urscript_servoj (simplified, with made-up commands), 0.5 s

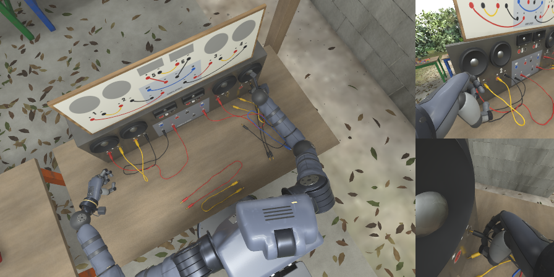R joints 27 31 -19 86 4 -84 115, 629 -393 115, 50 18 -84, 1 -98 -21, 0, tips 17 36 107, 18 56 109, 7 45 63, -10 42 56, -22 42 51. L joints -4 59 9 88 112 -54 -29, 506 418 205, 15 -57 -81, -93 19 -31, 12, tips 17 -28 106, 17 -66 108, 7 -44 74, -10 -40 66, -21 -39 60. Torso joints 805. Base. Camera 171 118 1355, 25 -13 -96, -47 -88 0
right: servoj([0.4739, 0.5382, -0.3306, 1.4960, 0.0765, -1.4705, 1.9992])
right: rq_move(255)
right: set_thumb([0.017, 0.036, 0.107])
right: set_index([0.018, 0.056, 0.109])
right: set_middle([0.007, 0.045, 0.063])
right: set_ring([-0.010, 0.042, 0.056])
right: set_little([-0.022, 0.042, 0.051])
left: servoj([-0.0671, 1.0355, 0.1518, 1.5340, 1.9595, -0.9371, -0.5148])
left: rq_move(224)
left: set_thumb([0.017, -0.028, 0.106])
left: set_index([0.017, -0.066, 0.108])
left: set_middle([0.007, -0.044, 0.074])
left: set_ring([-0.010, -0.040, 0.066])
left: set_little([-0.021, -0.039, 0.060])
set_torso([0.805])
set_base([0.000, 0.000, 0.0000])

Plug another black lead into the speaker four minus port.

right: servoj([0.4766, 0.5267, -0.3267, 1.4902, 0.0518, -1.4596, 2.0304])
right: set_thumb([0.022, 0.065, 0.083])
right: set_index([0.026, 0.027, 0.083])
right: set_middle([0.007, 0.044, 0.063])
left: servoj([-0.0646, 1.0352, 0.1497, 1.5321, 1.9592, -0.9375, -0.5153])
left: rq_move(225)
left: set_thumb([0.017, -0.028, 0.107])
left: set_little([-0.021, -0.039, 0.059])
set_base([0.000, 0.000, 0.0001])
